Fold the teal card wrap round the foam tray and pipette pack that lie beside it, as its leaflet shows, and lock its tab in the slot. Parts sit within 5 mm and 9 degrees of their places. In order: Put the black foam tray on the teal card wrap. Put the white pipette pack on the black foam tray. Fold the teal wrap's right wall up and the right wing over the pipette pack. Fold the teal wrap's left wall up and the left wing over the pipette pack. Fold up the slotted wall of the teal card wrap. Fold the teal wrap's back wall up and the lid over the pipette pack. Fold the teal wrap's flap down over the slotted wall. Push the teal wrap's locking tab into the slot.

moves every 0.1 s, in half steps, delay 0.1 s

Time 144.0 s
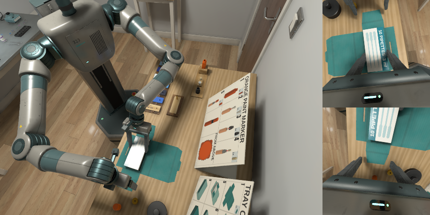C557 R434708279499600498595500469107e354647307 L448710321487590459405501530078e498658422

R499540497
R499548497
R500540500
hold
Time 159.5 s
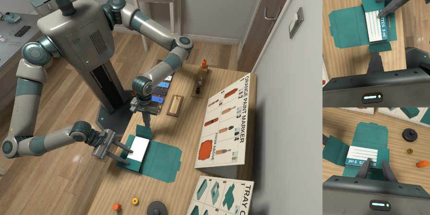C557 R439705309559578479469498405044e316670316 L460699346492597476405500530000e511648434

L479500432496500501500
L482510437
L483520445
L485526452
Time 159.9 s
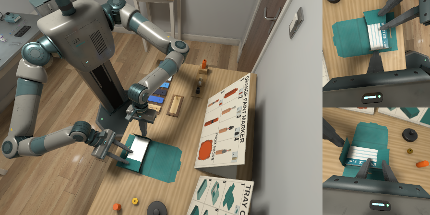C557 R439705309559578479469498405044e316670316 L457700334492596474405500531000e504647424

L488528462
L491528471
L494524481
L497522490
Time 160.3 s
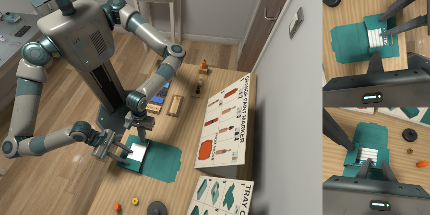C557 R439705309559578479469498405044e316670316 L455704329492596474405500531000e501648420

hold
L501512498
hold
hold
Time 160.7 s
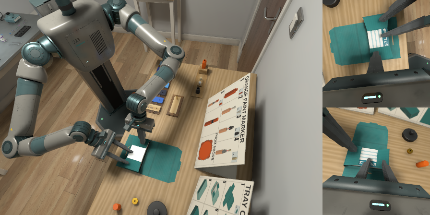C557 R439705309559578479469498405044e316670316 L455705328492596474405501531000e500649420

hold
L501504503
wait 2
R501514504513500500500 L502504507
R502510507520500498500 L503504510
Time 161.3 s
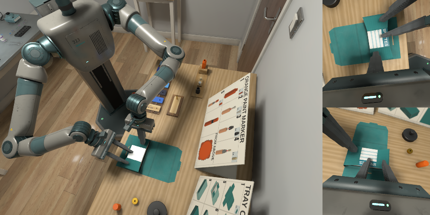C557 R439705309559578479469498405044e316670316 L455706327492596473405501531000e499649420

R503508516525500496500 L504504514
R508506526523500495522 L506504515
R511506536518500496500 L504504514
R509508535511500499527
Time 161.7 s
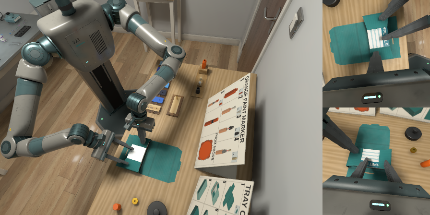C557 R439704310561578486469508405066e315669316 L455705329492596473405501531000e500649421

R512510540
R510512537503498503522
R509520535494498506500
R507528522485500507500e527514503
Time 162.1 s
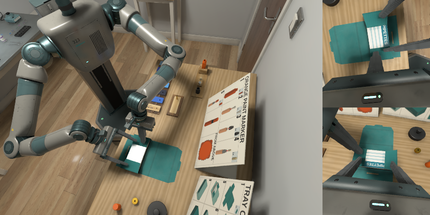C557 R441704315561578486469508405111e317671317 L455705329492596473405501531000e501650421

R505528516487498506500
R504522514494498504500
hold
hold
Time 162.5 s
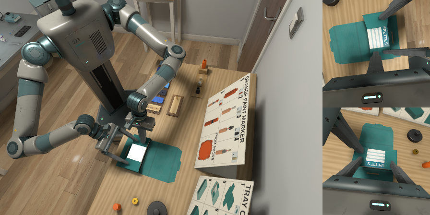C557 R441705316559578479468499405110e320672317 L455705329492596473405501531000e501649421

hold
hold
L501492522499500502500
L497480541495500502500
L478476558487500506500
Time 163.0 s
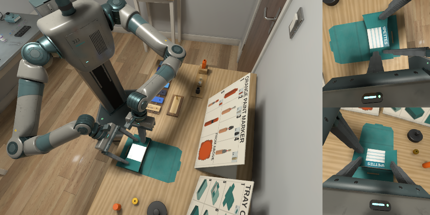C557 R441705317559578479468499405111e320672317 L455705330492596473405501530000e501649422

R502518507503498503497 L457478564478500509500
R501518509 L436486563472500514500
R501518509 L425492559471500516500
L407512542479500512500
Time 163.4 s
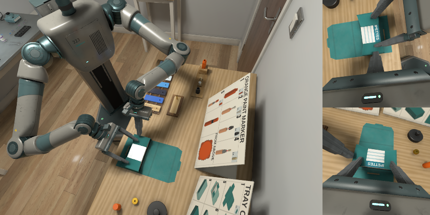C557 R441705317559578479468499405107e320672317 L448702340488592462405500530000e507653430

L392532524
R502518507 L392552505
L409560494
L441550493
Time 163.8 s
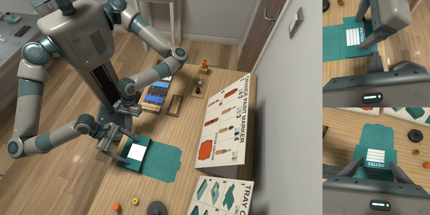C557 R441705317559578479468499405107e320672317 L433707343484588456405498530000e504662432

L470530494
hold
hold
L499500502
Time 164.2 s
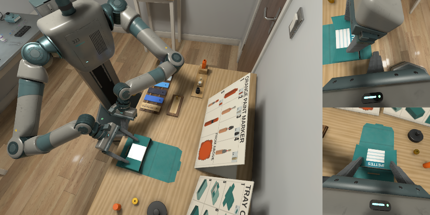C557 R441705317559578479468499405107e320672317 L427712342484588456405498530000e499667429

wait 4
L502500501
hold
hold
R501518504 L503506497
L507512492499500502500
L514514490
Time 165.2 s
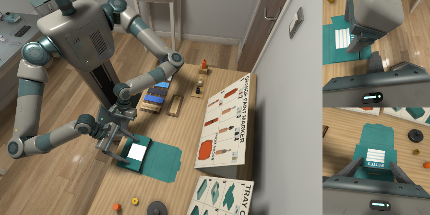C557 R441705317559578479468499405107e320672317 L427713342484588456405498530000e499667429

L520508490500500500500
L519502494496500488500
L514498496493500477500
L510494497489500464500
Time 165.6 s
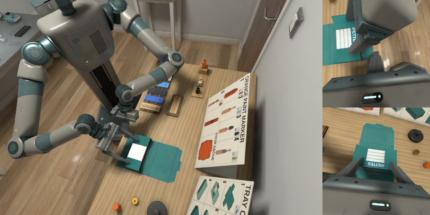C557 R441705317559578479468499405107e320672317 L429714341484588456405498531000e499667429

L510490497488500460500
L510484497488500462500
R499518504 L510480497489500469500e486472468
L512478496491500478500
